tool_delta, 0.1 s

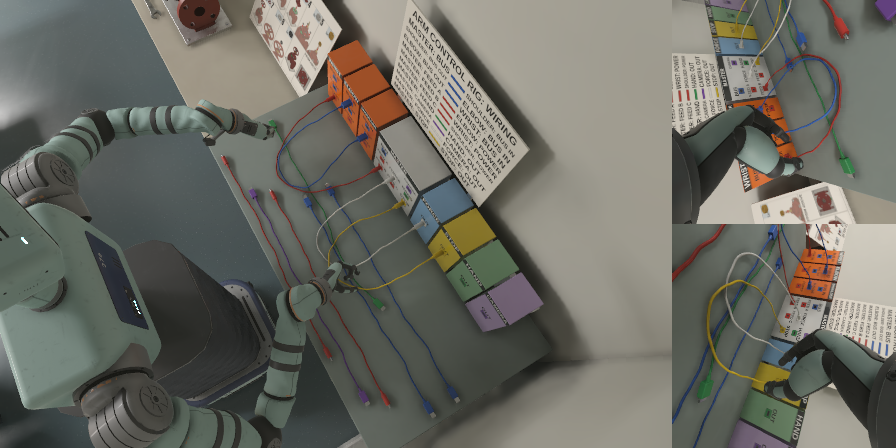R 55 1108 223, 76 65 -10, 13 0 99, 17, tips 13 19 105, 13 60 105, 6 37 62. L -197 1108 665, 17 75 64, -91 -12 39, 17, tips 13 -19 104, 13 -60 106, 5 -36 62. Base. Camera 2058, 1 95 32, 100 -1 0

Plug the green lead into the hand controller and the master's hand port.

R497494517510500509499t500500500i500500500m500500500 L494504517488499487501t500499500i500501500m500500500
